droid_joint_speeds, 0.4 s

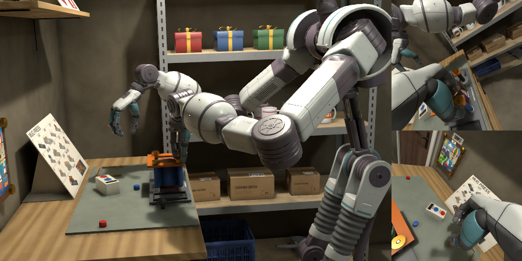R joints 51 27 -19 91 42 -83 -5, 800 -237 218, -1 0 -100, 90 44 -1, 34, tips 21 31 153, 34 85 155, 9 85 155. L joints 64 36 -64 108 72 -62 -18, 590 -32 159, 2 -3 -100, -20 98 -3, 44, tips 23 -23 154, 33 -88 155, 9 -88 154. Torso joints 546. Base. Camera 656 1652 623, -7 -97 -22, -100 8 -3

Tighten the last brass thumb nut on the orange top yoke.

[0.01, 0.00, 0.00, -0.02, 0.00, 0.01, -0.01, 0.72, 0.000, 0.000, 0.000, 0.000, 0.000, 0.000, 0.000, 0.000, 0.000, -0.03, -0.21, 0.01, 0.18, -0.83, -0.20, 1.24, 0.68, -0.002, -0.006, 0.000, 0.000, 0.000, 0.000, 0.000, 0.000, 0.000, 0.000, 0.001, 0.000, 0.000]
